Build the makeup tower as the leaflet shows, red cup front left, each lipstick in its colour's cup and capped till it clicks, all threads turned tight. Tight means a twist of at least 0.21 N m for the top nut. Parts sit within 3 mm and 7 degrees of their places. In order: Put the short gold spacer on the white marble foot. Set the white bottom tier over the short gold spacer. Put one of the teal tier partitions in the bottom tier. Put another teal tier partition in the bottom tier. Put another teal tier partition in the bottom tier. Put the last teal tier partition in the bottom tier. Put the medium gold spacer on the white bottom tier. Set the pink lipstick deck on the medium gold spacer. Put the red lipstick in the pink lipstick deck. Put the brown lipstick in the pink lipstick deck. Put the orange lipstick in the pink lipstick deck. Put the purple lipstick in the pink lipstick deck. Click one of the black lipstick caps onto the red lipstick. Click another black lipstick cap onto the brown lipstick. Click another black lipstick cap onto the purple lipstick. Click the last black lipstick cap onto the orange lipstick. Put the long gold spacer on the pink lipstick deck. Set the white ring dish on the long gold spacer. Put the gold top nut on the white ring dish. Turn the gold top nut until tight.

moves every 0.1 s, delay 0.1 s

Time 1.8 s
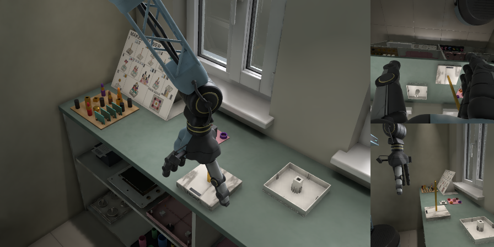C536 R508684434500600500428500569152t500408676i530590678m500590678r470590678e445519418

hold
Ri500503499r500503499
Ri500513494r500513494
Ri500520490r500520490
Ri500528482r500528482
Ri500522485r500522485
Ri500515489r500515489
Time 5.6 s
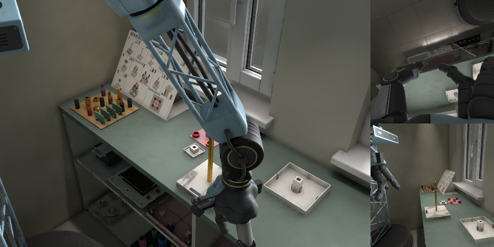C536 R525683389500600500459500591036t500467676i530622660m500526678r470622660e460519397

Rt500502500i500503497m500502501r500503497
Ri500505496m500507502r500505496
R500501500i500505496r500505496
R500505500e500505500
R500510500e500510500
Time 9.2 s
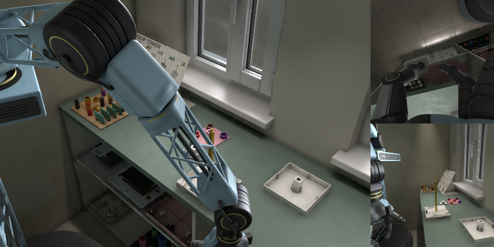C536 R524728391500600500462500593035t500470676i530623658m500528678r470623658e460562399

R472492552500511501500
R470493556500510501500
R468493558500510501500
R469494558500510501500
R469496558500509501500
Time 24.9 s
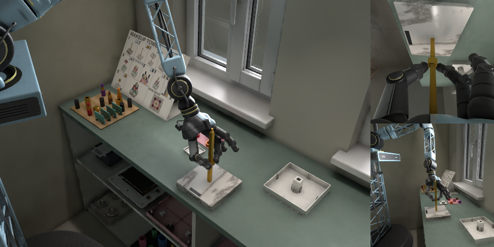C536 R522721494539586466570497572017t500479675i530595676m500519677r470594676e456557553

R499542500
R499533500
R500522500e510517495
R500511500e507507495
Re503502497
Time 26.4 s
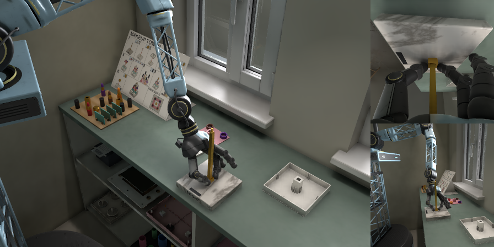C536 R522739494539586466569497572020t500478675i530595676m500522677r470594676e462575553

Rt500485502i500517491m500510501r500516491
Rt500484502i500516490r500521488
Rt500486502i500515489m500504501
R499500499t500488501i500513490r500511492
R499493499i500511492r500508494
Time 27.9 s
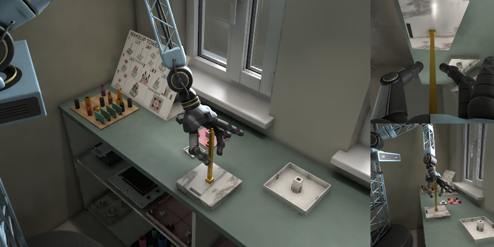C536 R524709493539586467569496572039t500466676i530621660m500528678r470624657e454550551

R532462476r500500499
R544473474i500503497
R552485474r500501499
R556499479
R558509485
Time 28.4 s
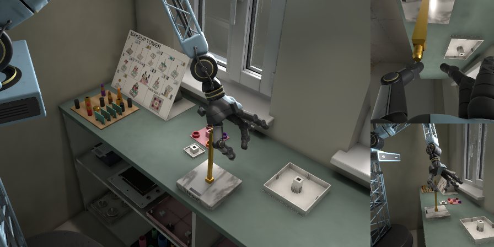C536 R544694481539586466570497572040t500467676i530621660m500530678r470625657e457541539

R558517492500500500500i500503497
R557522499
R555526505
R553529510i500503497e523552497
R551532516e519556500
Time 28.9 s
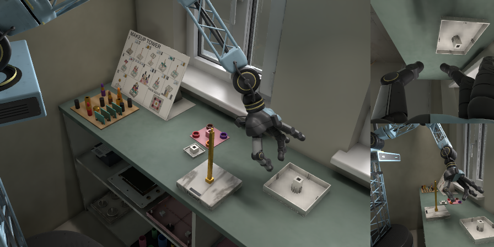C536 R574705478538586466570498571040t500467676i530620662m500530678r470625657e472560533

R547534520501499499500i500503497e517558499
R541534522i500503497
R535532521i500506494
R524528518
R514522512
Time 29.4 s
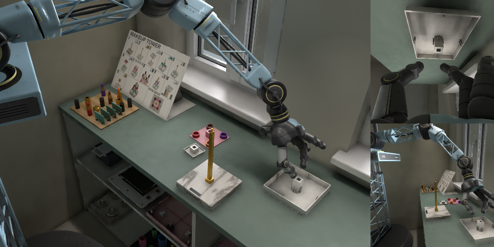C536 R596721488537586466570498572040t500467676i530618663m500530678r470625657e480589532

R506512506
hold
hold
hold
R500508500
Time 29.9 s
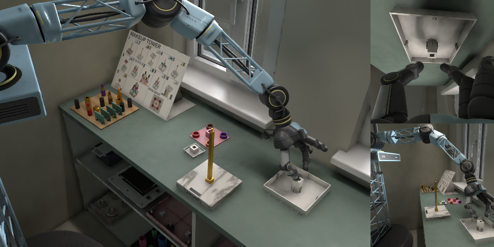C536 R598726490538586467569497572040t500467676i530619662m500530678r470625657e481597531

R500516500
R500522500
R500522501t500502500m500499500
R499518500t500505500m500496500
R500513500
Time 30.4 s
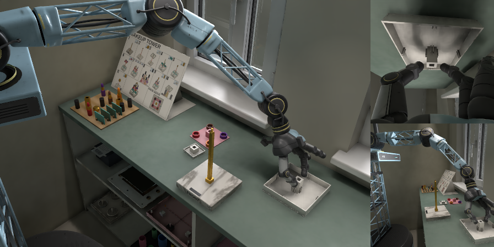C536 R599735490538586467570497572039t500468676i530619662m500530678r470625657e481604530

R500507500t500505500m500496500
R500503500t500505500m500496500
Rt500505500m500496500
Rt500505500m500496500
Rt500501500m500496500
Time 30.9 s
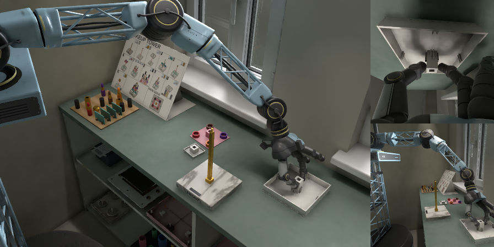C536 R598738490539586467569497572026t500474676i530619662m500524678r470625657e481608529

Rt500499500m500496500
R500498500t500504499m500495499r500499501
R500489500t500512496i500502498m500484494r500495504
R500477500t500520493i500499501m500474489r500493506
R500460501500502500500t500520492i500495504m500472487r500493506
R497449501500506500500t500520492i500494504m500471487r500492506e493464512
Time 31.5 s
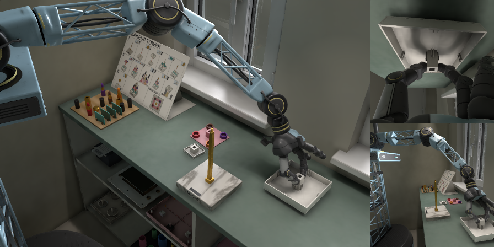C536 R598731490539586467569497572020t500477675i530617664m500521678r470620661e481603530

R491441502500511500500i500494505r500492506e487464521
R482441502500516501500i500494504r500492506
R473442503499520501500i500492505r500492505
R467445503499522501500r500492505
R462449503499523501500r500493504
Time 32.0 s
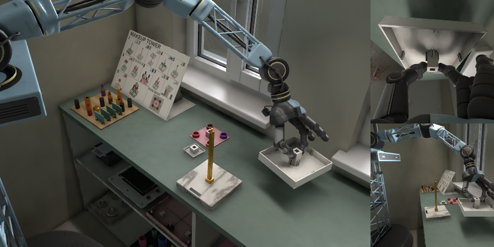C536 R590702491529586459585496552019t500478675i530607671m500521678r470608670e474584540

R458452503499524501500i500496502r500492504
R455455503499524501500
R453457504499525501500i500496502m500470486r500494503e475480523
R451460503499526501500i500496502r500494503e475483522
R450462503499527502500e477484518
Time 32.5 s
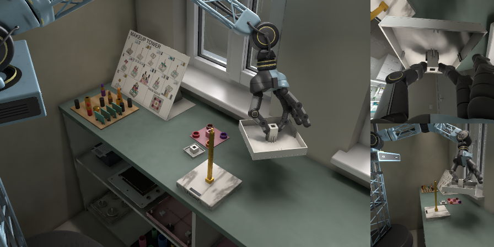C536 R566679493510586451599496513019t500478675i530601674m500521678r470599674e461569553

R448465503499527502500e478483515
R446468503500528502500i500497501e479484513
R444474503500530501500e481486511
R444480503499532501500
R450491503499531502500i500498501
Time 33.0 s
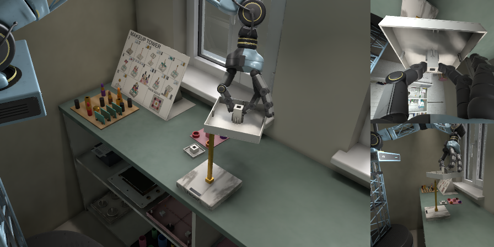C536 R538663495485587452593496464019t500478675i530596676m500521678r470595676e448559562

R460502502500528502500
R475512500500521502500
R488515499500514502500
R495511500500508501500
R498504500500503501500
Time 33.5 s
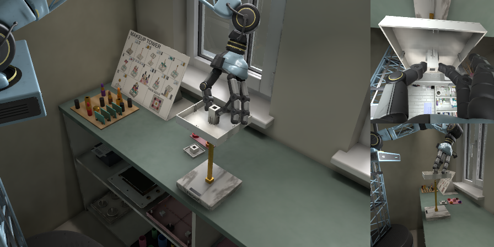C536 R523666496467586461573497431019t500478675i530595677m500521678r470595676e447559563

hold
hold
R499507500500499499500e498506505
R498514500500499498500
R497516501
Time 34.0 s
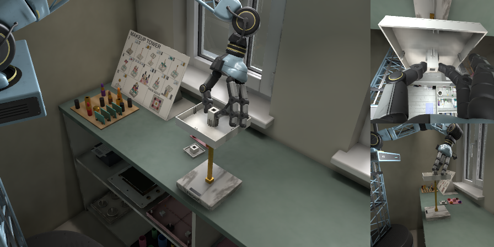C536 R522668496467586461572497431019t500478675i530595677m500521678r470595676e448561563

R499512500
R500506499
R500501499
hold
hold
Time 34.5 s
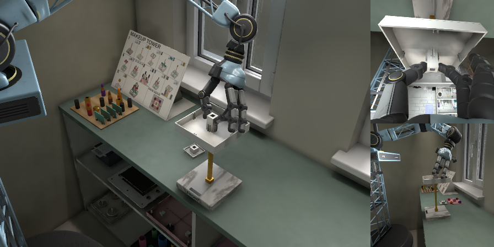C536 R522673496468587461573496431019t500478675i530595677m500521678r470595676e448564564

hold
hold
R500505500
R500511500
R500517500
R500521500
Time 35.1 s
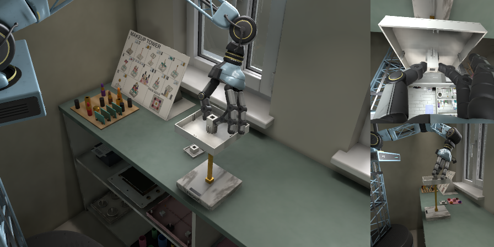C536 R522675496468587461573496431019t500478675i530595677m500521678r470595676e449565564

R499530500
R500537500e506525503
R500541500
R500543501
R499543500
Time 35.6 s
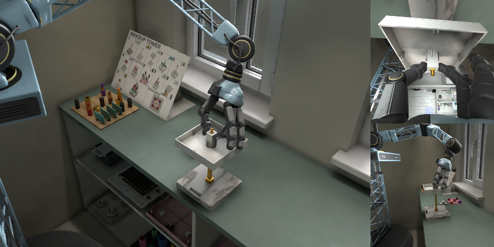C536 R522692496468586461573496431019t500478675i530595677m500521678r470595676e452575564

R499543500500499499500
R500542500e506529500
R500542500e506530499
R499539500e507527497
R500533500e505522497
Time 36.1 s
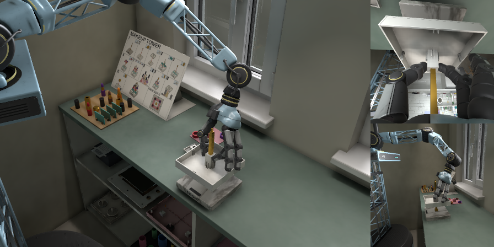C536 R522714496468586461573496432019t500478675i530595677m500521678r470595676e457591563

R500524500
R500517500
R500508500
hold
hold
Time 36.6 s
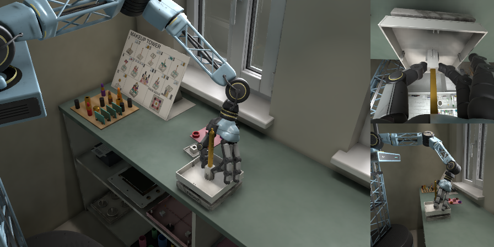C536 R522726496469586461573496432019t500478675i530595677m500521678r470595676e459599562

hold
Rt500510497m500484494
R500500500t500501500m500499500
Rt500499500m500501500
R500501500
Rt500499500
Rt500499500m500500499
Rt500495500i500502499m500504500r500502499
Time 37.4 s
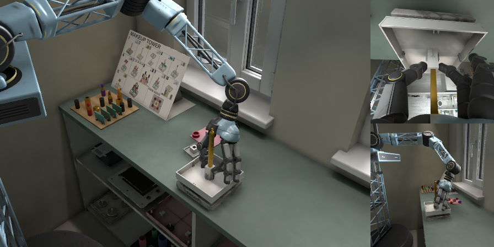C536 R522727496469587461573495432024t500476676i530595677m500523678r470595676e459599562

Rt500491500i500516491m500507500r500515492
Rt500492500i500517491m500507500r500520488
Rt500496500i500517490m500504500r500520487
R501496502i500516489m500501500r500516489
R504488506i500512490r500511491
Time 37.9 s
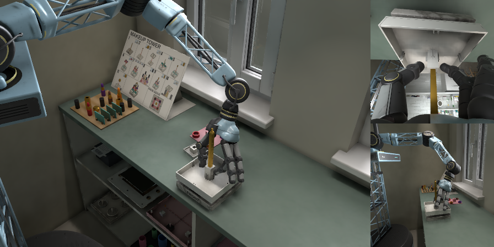C536 R522727496469587461573495432038t500468676i530612667m500530678r470614665e459599562

R505479512500499500500t500503500i500510491m500497500r500508494
R501474520501497500500t500506500m500494500
R492476528501494500500t500509500m500491500e479480518
R481483536502490500500t500510500m500489500e468480526
R471490541503486499500t500504499i500504496m500493498r500501499e460478530
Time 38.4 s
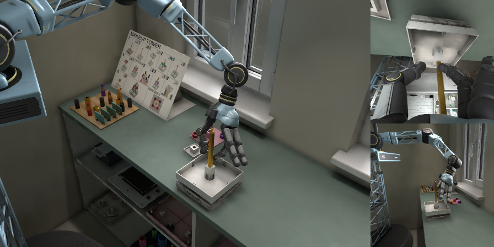C536 R521716506472587460577496437026t500474676i530619662m500524678r470623659e454591566

R464495544503484499500t500501500i500505495m500499500r500502498
R461497544503483500500t500502500m500499500
R460499544503483500500t500503499m500497499r500502498e453479525
R460501544503483500500t500510497i500503498m500485495r500499501e453480522
R458503544503483500500t500501501i500506495m500499501r500503498e454482519
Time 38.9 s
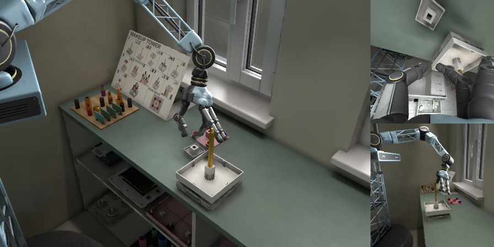C536 R503714529485590459592498462015t500479675i530619662m500517677r470622659e431578581

R459503543504482501500t500502500m500498500r500502498e454481516
R459504542504482501500t500508498i500500499m500491497r500499500
R459504542504483501500t500499501i500502498m500503502r500503497
R458505542503483501500m500505502
R458505541503483501500r500508493e460486507
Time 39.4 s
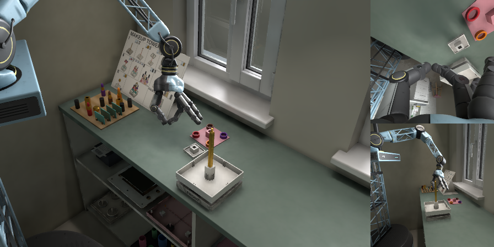C536 R481716552497593462600500493002t500485674i530623659m500510676r470619662e407569589

R458505541504483502500r500505496e463487505
R458506541504483502500
R458507540503483502500
R458507540503483502500
R457507540503483503500e469493501
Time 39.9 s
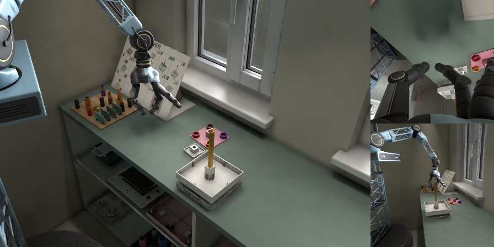C536 R459720574506595468597502525012t500481676i530625657m500517678r470625657e388562592

R458507540503483503500e470495501
R458507540503483503500e472497501
R458508541503483503500e474498500
R458509540503483503500e475500500
R459509539503483503500e477501500
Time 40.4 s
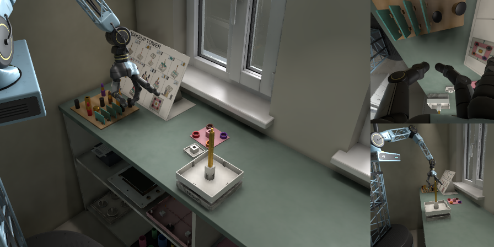C536 R438724596510596475584505554012t500481676i530625657m500517678r470625657e372560593

R461508537502484503500e479502500
R466508532502486503500e483503500
R475506523501490503500
R484504514501494502500
R493502506501497501500
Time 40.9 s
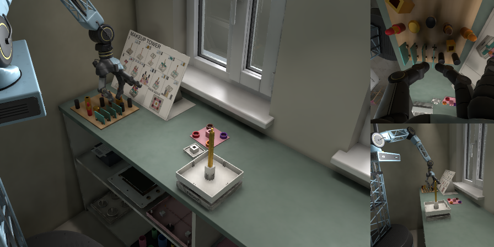C536 R420728612511597480568507573012t500481676i530625657m500517678r470625657e361562593

hold
hold
hold
hold
R501507500500501500500
R501514500
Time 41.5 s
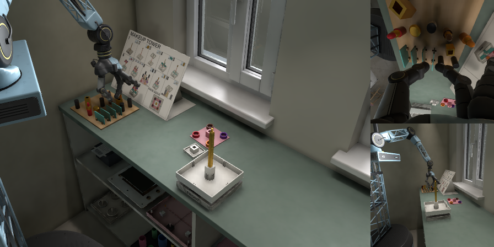C536 R420728613511598481567507574012t500481676i530625657m500517678r470625657e361562593

R501518500500501500500
R500518501t500502500m500499500
R500515500t500505500m500495500
R500511500
R500505500t500505500m500495500
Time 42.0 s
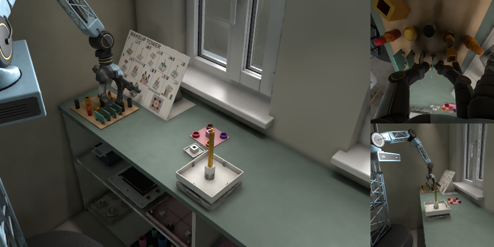C536 R420736613511598481568507573010t500482676i530625657m500516678r470625657e362569596

R500503499t500505500m500495500
Rt500505500m500495500
Rt500501500m500499500
Rt500506497i500497503m500489495r500497502
Rt500513493i500493506m500478488r500494505
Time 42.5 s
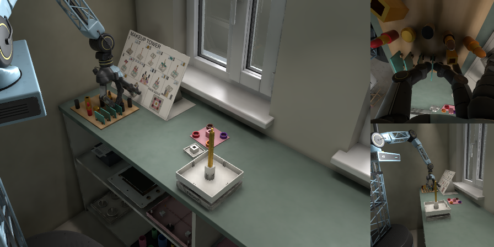C536 R420738613511598481568507573000t500488676i530625657m500511679r470625657e363570596

Rt500519490m500471483r500493506
Ri500492506m500472484r500492506
R500493499i500492506m500472485r500492506
R500483499i500492506r500492506
R505472496500502500500i500492505r500492505e497479494
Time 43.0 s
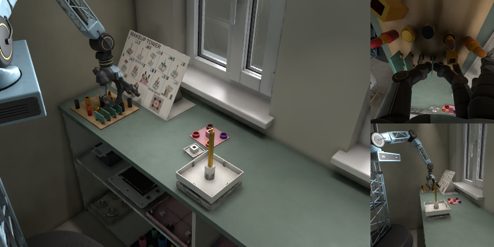C536 R420737613511598481568507573000t500489675i530615664m500509677r470615665e363570596

R516464490500506500500i500492505r500492505e502473492
R530465480501510499500i500492505r500492505
R542472470501515499500i500492505r500492505
R549480464501518499500i500492504r500492505
R551486463500519499500
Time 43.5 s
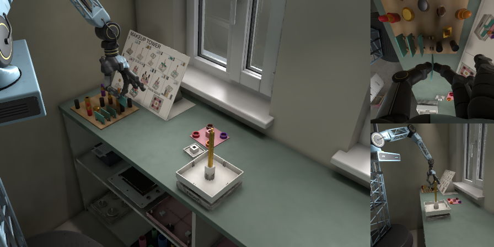C536 R431722605509598481577505563000t500489675i530604672m500509677r470604672e368556592

R552489462500519499500e538494495
R552490462500519498500i500496502e537497495
R552491461500519498500e538499494
R553493460500518498500e540501493
R552495460500519498500e540503493
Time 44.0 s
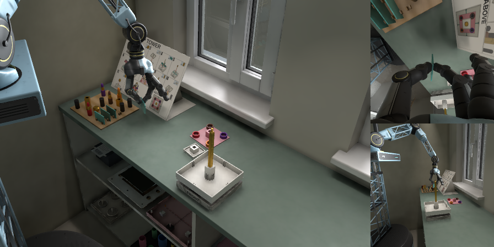C536 R458715585505598480594502533000t500489675i530596676m500509677r470598675e390553588

R552495460500519498500e540505492
R551496460500519498500e540507491
R551497459500519497500e540509490
R551498459500519497500e540511489
R551498458500519497500e540513488
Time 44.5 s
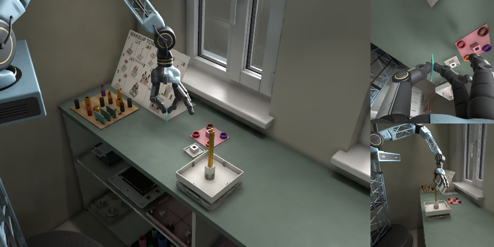C536 R484713564501598479600499499000t500489675i530595677m500509677r470598675e411556583

R550499458500519498500e540515487
R549499457500519498500e540517486
R549500457500519498500e540518484
R548502455499518497500e541520482
R547503454499518497500e541520479
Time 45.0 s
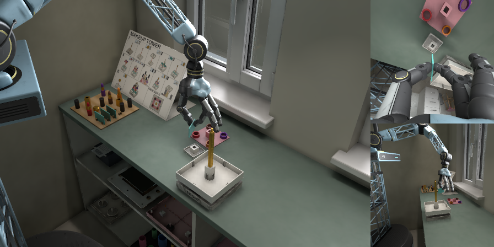C536 R510713541497598479593495464000t500489675i530595677m500509677r470598675e433564576

R544505453499519498500e540523478
R540506452499518498500e538524477
R533508453499516498500e534521477
R521509459500512498500e526514480
R507509469500507499500
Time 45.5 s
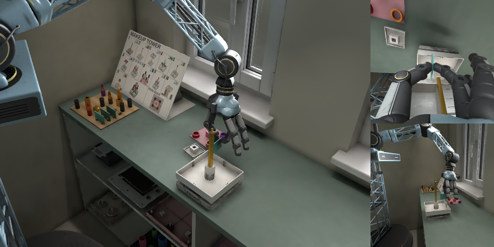C536 R532716516492597478576492436000t500489675i530595677m500509677r470598675e453576564

R500507482500503499500
R498503492
hold
hold
R500500501
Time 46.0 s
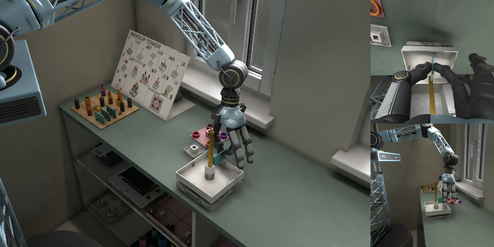C536 R533719507492597479572491431000t500489675i530595677m500509677r470598675e458578560

R499502500500500501500
R498506498501500502500
R497510497502500502500
R498512498
R499512499
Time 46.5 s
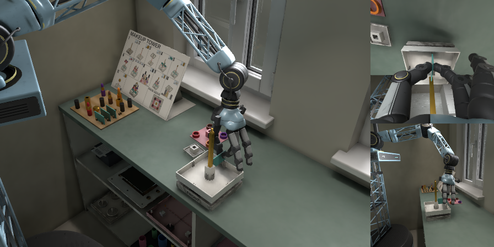C536 R533721507490598480572493431000t500489675i530595677m500509677r470598675e459579558

R500513500
R500514500
R500514500
R500510500
R500505500
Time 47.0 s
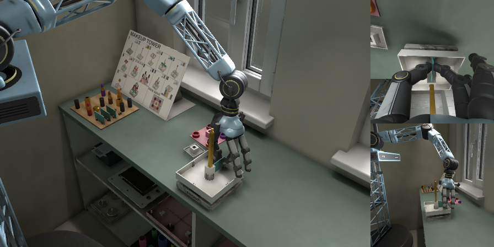C536 R533728507490598481572494431000t500489675i530595677m500509677r470598675e461584557

hold
hold
R500500500500500501500t500509496m500485493
Rt500499500m500499500
Rm500501500
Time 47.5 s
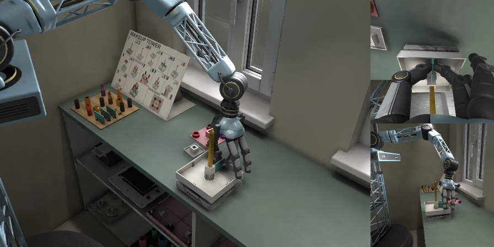C536 R533729507489597481572494431000t500489675i530595677m500510677r470598675e462585557

R500501499t500499500
hold
Rt500499500m500500499
R500500500t500495500i500502499m500504500r500502499
Rt500491500i500516491m500508500r500514492
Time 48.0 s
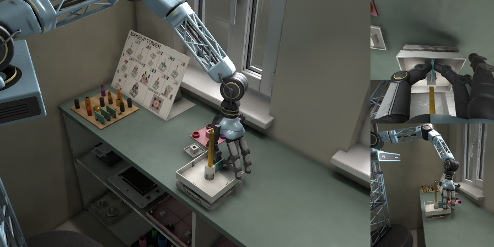C536 R533729507489597481572494431001t500487675i530595677m500512677r470598675e462585557

Ri500517491r500520487
Rt500495501i500517490m500504501r500518488
R500495500i500515489r500513490
R500485500i500511491r500509493e495490503
R497475505i500511491m500499500r500506494e489484508
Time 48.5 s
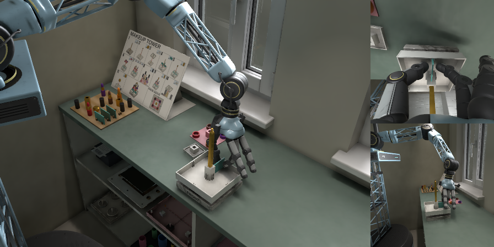C536 R533728507489598481572494431016t500479676i530616664m500519678r470620661e462585557

R490468516t500503499i500505496m500494498r500503497
R480470530t500501500i500504497m500498500r500502498
R470479540t500503499i500500499m500496499
R463489546t500501500i500501499m500501500e462485529
R460495548500502500500m500501500e460490529
